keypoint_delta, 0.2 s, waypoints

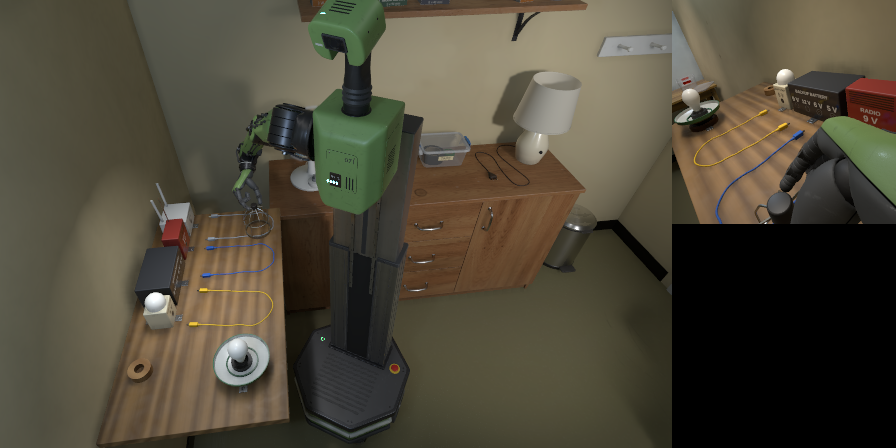R -317 986 1162, 50 68 -54, -73 0 -68, 22, tips 15 21 124, 15 73 125, 6 43 74, -10 40 66. Base. Camera 1120, 0 68 73, 100 0 0

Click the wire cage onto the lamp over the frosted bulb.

R500499499488501492511501513t500511500i500489500m500500500r500500500 B500500500
